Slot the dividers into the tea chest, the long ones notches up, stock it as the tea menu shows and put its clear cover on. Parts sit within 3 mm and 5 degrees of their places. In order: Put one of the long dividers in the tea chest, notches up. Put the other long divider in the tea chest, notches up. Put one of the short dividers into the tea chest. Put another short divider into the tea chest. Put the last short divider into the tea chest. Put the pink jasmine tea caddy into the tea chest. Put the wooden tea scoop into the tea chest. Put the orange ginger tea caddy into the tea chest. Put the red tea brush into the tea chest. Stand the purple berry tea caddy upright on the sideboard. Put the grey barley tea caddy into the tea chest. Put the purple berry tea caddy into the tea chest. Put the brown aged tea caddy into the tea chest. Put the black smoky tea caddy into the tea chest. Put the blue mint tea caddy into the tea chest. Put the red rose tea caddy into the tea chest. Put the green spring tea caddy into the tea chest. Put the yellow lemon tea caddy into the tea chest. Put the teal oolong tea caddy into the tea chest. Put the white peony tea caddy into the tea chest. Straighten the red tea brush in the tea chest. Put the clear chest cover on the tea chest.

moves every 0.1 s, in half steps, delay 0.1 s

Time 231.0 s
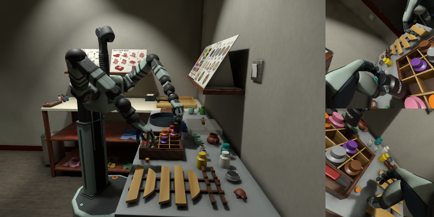C515 R478596453499600499598500479046t513510604i520568605m506569606r492534555e401502468 L518584498510597477462526589026t512481604i520442605m505442605r492465547e479505587

L484500402499502498500
L485506406500502500500
L484514415
L488524437499502498500
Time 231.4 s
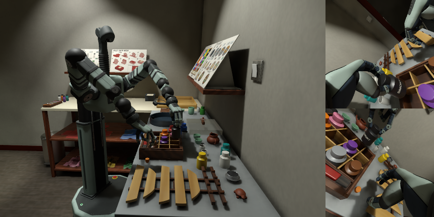C515 R478596453499600499598500479046t513510604i520568605m506569606r492534555e401502468 L515586477510597477463525589026t512481604i520442605m505442605r492465547e475516571

L492532463
L498528487
hold
L500500503
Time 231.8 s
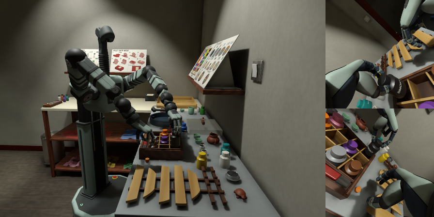C515 R478596453499600499598500479046t513510604i520568605m506569606r492534555e401502468 L514592472510597476464526589026t512481604i520442605m505442605r492465547e475523567

L498498504
hold
L500500503501500502500
L500504503504500505500
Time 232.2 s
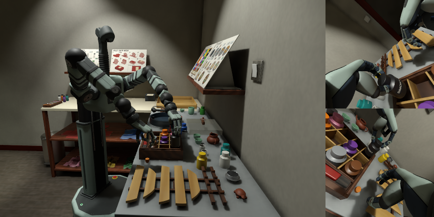C515 R478596453499600499598500479046t513510604i520568605m506569606r492534555e401502468 L514592472510597476464526590026t512481604i520442605m505442605r492465547e475523566

L498510504504500505500
L498512504
L498520504
L500530503
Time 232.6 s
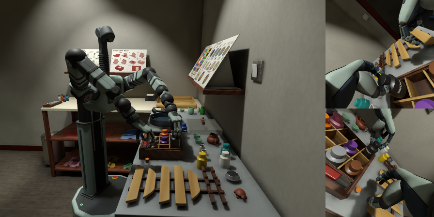C515 R478596453499600499598500479046t513510604i520568605m506569606r492534555e401502468 L514595472508597478463523590026t512481604i520442605m505442605r492465547e475526566

L500536503
L500538503
L498530504e509530496
L498520504e511526502
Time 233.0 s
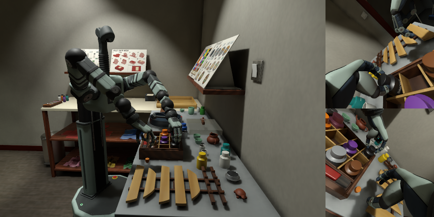C515 R478596453499600499598500479046t513510604i520568605m506569606r492534555e401502468 L514603472508597478463523590026t512481604i520442605m505442605r492465547e476531565

L501510504e508520501
Le503514498
L498498504500500500500
hold
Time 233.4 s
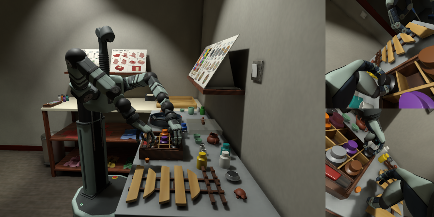C515 R478596453499600499598500479046t513510604i520568605m506569606r492534555e401502468 L514605472508597478463523590026t512481604i520442605m505442605r492465547e478533565

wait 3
L499496506
Lt503485497i498509498m500506498r499499499
hold
L498498504
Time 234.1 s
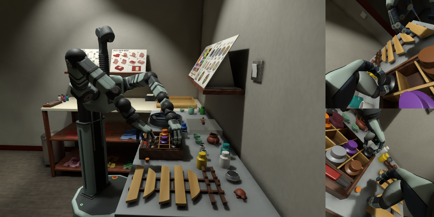C515 R478596453499600499598500479046t513510604i520568605m506569606r492534555e401502468 L514605472508597478463523590026t513481605i520442605m505442605r491464547e478532565

hold
hold
L500500503t501488497i499507498m500504498
Lt500495499i500503499m500502499
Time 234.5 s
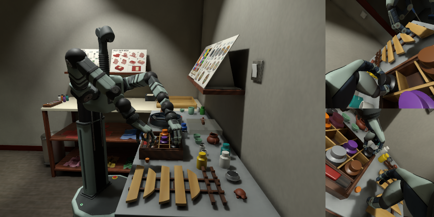C515 R478596453499600499598500479046t513510604i520568605m506569606r492534555e401502468 L514605472508597478463523590026t513482605i519442606m505443605r491464546e478532565

Lt500501500i500499500m500499500
L499494506
L500480510i500499500m500499500
L503466520503502500500t500501500i500499500m500499500
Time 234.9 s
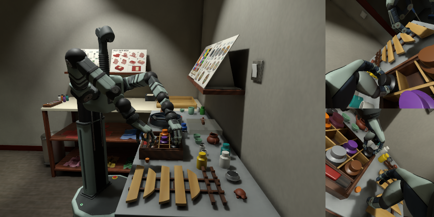C515 R478596453499600499598500479046t513510604i520568605m506569606r492534555e401502468 L514604473508597478463523590030t513483605i520441606m505441605r491464546e478531566

L510462550506504501500t500502500i500497500m500497500
L517468582507504502500t500506500i500493500m500494500r500501502
L523480600507504502500t500508500i500491500m500491501r500501504
L524492602507506502500r500500505
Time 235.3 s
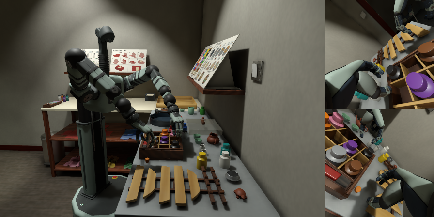C515 R478596453499600499598500479046t513510604i520568605m506569606r492534555e401502468 L518597488506598482465519592041t513488605i520434606m505435605r491465548e482519577

L524498602508506504500t500503500m500495500r501501505
L523498600510506503500r501501504e526476565
L523498600510506503500r500501503e523480568
L524500602508506504500r500501502e517482562
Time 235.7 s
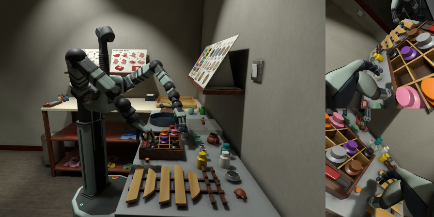C515 R478596453499600499598500479046t513510604i520568605m506569606r492534555e401502468 L523597509504599488469512594048t513491605i520431606m505430605r492466554e487512591

L525500604508506501500e511482559
L524498602508508501500r500500501
L523498600510506503500
L524500599510506503500
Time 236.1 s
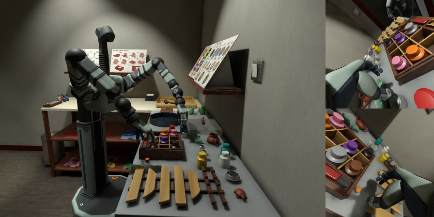C515 R478596453499600499598500479046t513510604i520568605m506569606r492534555e401502468 L528597531502600494474506596048t513491605i520431606m505430605r492466555e488508605

L523502595508506501500
L520506587507504502500
L515508564506504501500
L508512541
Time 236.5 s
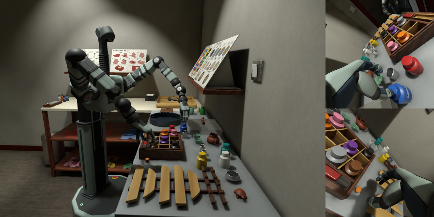C515 R478596453499600499598500479046t513510604i520568605m506569606r492534555e401502468 L533598549500600499477501597048t513491605i520431606m505430605r492466555e489507614

L503510520
L498504507501500502500
L498500501
hold
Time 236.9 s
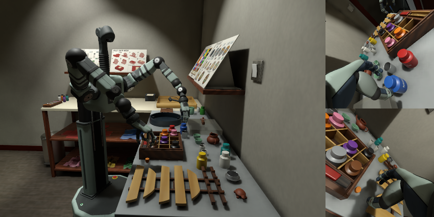C515 R478596453499600499598500479046t513510604i520568605m506569606r492534555e401502468 L533600552500600500478500597048t513491605i520431606m505430605r492466555e489508615

L498500501t499499500i500501500m500502500
L498512501t499496500i500504500m500505500
L498526501i500505500
L501532502t500496500i500505500m500505500
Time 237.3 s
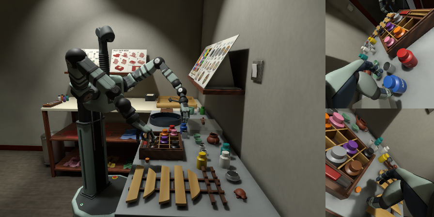C515 R478596453499600499598500479046t513510604i520568605m506569606r492534555e401502468 L533603552500600500478500597042t512489605i520434606m505434605r492466555e490509615

L501530502t500496500i500505500m500505500
L498518501t500496500i500506500m500505500
L498506501t500495500i500506500m500505500
Lt500495500i500506500m500505500
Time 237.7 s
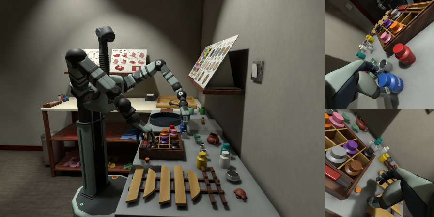C515 R478596453499600499598500479046t513510604i520568605m506569606r492534555e401502468 L534607552500600500478500597031t512484605i520441606m505440605r492466555e492512614

Lt500495500i500506500m500505500
Lt500499499i500501499m500505500
Lt501494499i500503499m500501499
Lt501488497i499505498m500502498r500500498
L497496502t501485497i499507499m500504498
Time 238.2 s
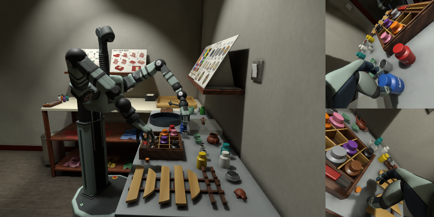C515 R478596453499600499598500479046t513510604i520568605m506569606r492534555e401502468 L534607552500600500478500597027t513483605i520443605m505443605r492466555e492512614

L497478502r500500498
L498454501i499508498m500506498r500500498
L498432501r500500498
L494418499t501487497r500500498
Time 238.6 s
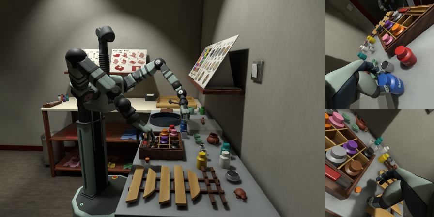C515 R478596453499600499598500479046t513510604i520568605m506569606r492534555e401502468 L534601552500600500478500597025t512481604i520443606m505443605r492466552e489507615

L480414487t501486497r500500498
L464422475500502500500r500500498
L443444457500504500500i499508498r500500498
L428466444500506500500t502485497r500499498e474474479
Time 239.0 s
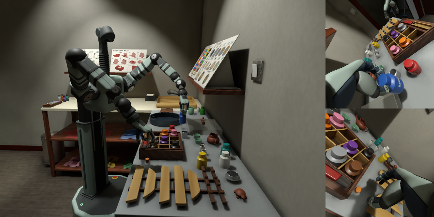C515 R478596453499600499598500479046t513510604i520568605m506569606r492534555e401502468 L529584548500600500478500598025t512481604i520443605m506443605r492466550e481497615

L419484435500506500500
L415494433500504500500
L414498432500504500500r500499498
L414498432500506500500
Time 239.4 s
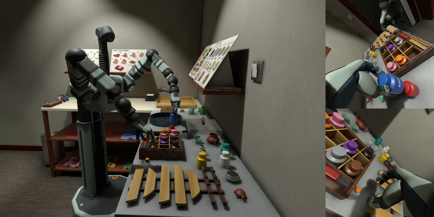C515 R478596453499600499598500479046t513510604i520568605m506569606r492534555e401502468 L512581533500600500482500598025t512481605i520443606m506443605r492465548e476493607

L417502435500506500500
L422506439498504501500
L429518445498504501500
L442532456500504500500
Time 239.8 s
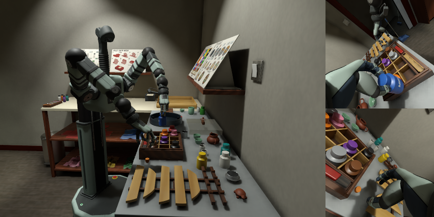C515 R478596453499600499598500479046t513510604i520568605m506569606r492534555e401502468 L494582519500600500485500599025t512481605i520443606m506443605r492464547e470492596

L464542475
L483540490
L494524499
hold
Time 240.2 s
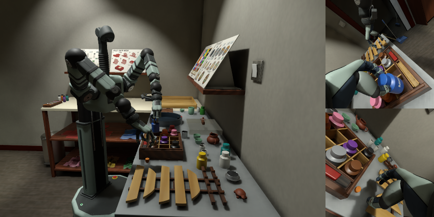C515 R478596453499600499598500479046t513510604i520568605m506569606r492534555e401502468 L488591514500600501487499599025t512481605i520443606m506443605r492464547e471495590

hold
hold
L502504503498500504500
L504510505496500505500
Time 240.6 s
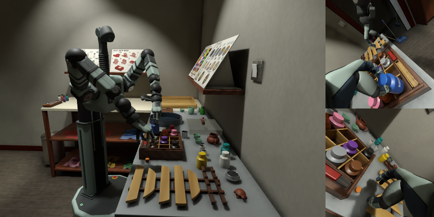C515 R478596453499600499598500479046t513510604i520568605m506569606r492534555e401502468 L488591514500600500487500599025t512481605i520443606m506443605r492464547e472496590

L504514505496500505500
L501516504
L500526503
L497534502
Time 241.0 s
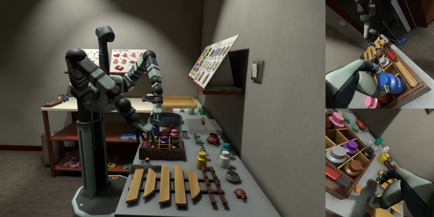C515 R478596453499600499598500479046t513510604i520568605m506569606r492534555e401502468 L488595514497600499487501599025t512481605i520443606m506443605r492464547e475499589

L498538501
L500536503
L500526503
L500516503
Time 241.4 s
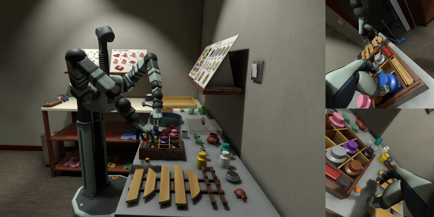C515 R478596453499600499598500479046t513510604i520568605m506569606r492534555e401502468 L488603514497600499487501599025t512481605i520443606m506443605r492464547e477503586

L500506503
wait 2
L500502503t501493499i499505499m500503500
Lt500501500i500501500m500501500
Li500499500m500499500
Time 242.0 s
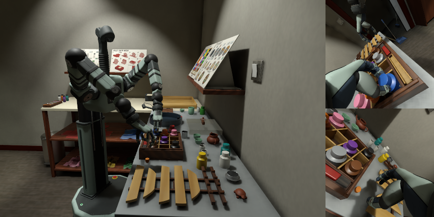C515 R478596453499600499598500479046t513510604i520568605m506569606r492534555e401502468 L488604514497600498487501599027t512483605i521442606m505443605r492464547e478504586

L498498504i500499500
L502482506t500500499i500499500m500498500
L510464513500502500500t500501500i500499500
L531462534500506497500t500505500i500495500m500495500
L550472557500510497500t500507500i500491499m500492500r500501504
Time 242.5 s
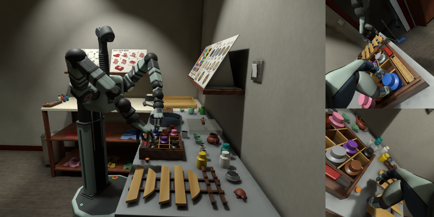C515 R478596453499600499598500479046t513510604i520568605m506569606r492534555e401502468 L491599517498600499489501599032t512484605i521440606m506440605r492464547e477501591

L565484571500512497500t500508500i499490499m500490500
L571494575500514497500t501505500r500501504
L572500573500514497500i500497500r500501505
L567504570502514499500
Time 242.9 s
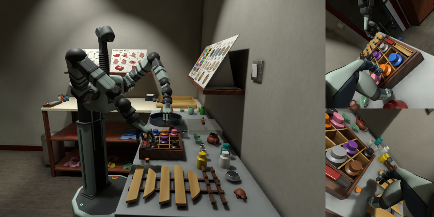C515 R478596453499600499598500479046t513510604i520568605m506569606r492534555e401502468 L506597532499600499499501600048t513491605i520430605m506431605r492466552e482501603

L548510554502510499500r500501503
L528514534
L512510516502502499500t500499500r500500501
hold
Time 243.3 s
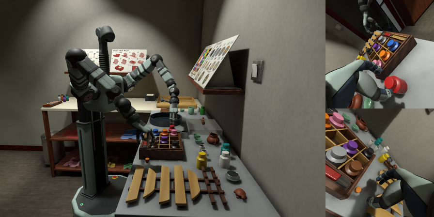C515 R478596453499600499598500479046t513510604i520568605m506569606r492534555e401502468 L514600540500600500504500600049t513492605i520430605m506430605r492467555e486504607

hold
hold
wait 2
L500500500
hold
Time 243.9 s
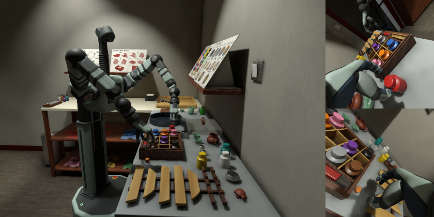C515 R478596453499600499598500479046t513510604i520568605m506569606r492534555e401502468 L514600540500600501504499600048t513491605i520430605m506430605r492466555e486504607

hold
L498498501
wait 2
L498512501497500500500t500497500i500504500m500503500
L497526502t500495500i500505500m500505500e516522501
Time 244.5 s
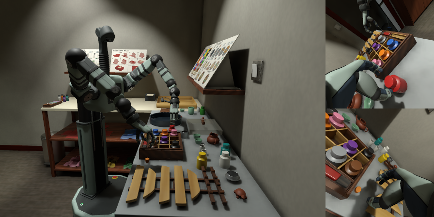C515 R478596453499600499598500479046t513510604i520568605m506569606r492534555e401502468 L514600540500600501504499600048t513491605i520430605m506430605r492466555e486505606

L497534502i500505500e518526497
L498530501t500496500i500505500m500505500
L498518501t500496500i500505500m500505500
Lt499496500i500505500m500504500
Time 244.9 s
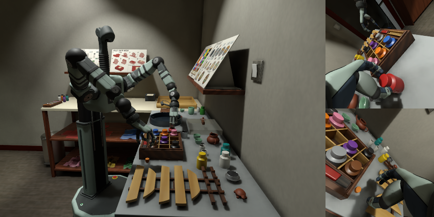C515 R478596453499600499598500479046t513510604i520568605m506569606r492534555e401502468 L514607539500600500504500600036t513486605i520437605m505437605r492466555e489509606

Lt499496500i500505500m500504500
Lt500496500i500505500m500504500
Lt500496500i500505500m500504500
Lt500500499i499500500m500502500
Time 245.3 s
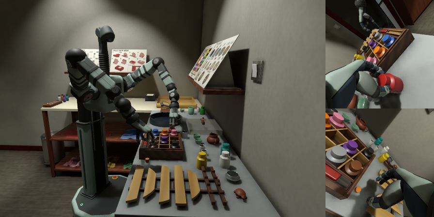C515 R478596453499600499598500479046t513510604i520568605m506569606r492534555e401502468 L514607539500600500504500600028t512482605i520442605m505441605r492466555e489509606

Lt501494499i499502500
L500496503t501488498i499504499m500504499r500500498
L498476501t501484497i499507498m500506498
L498452501t501486497r500500497
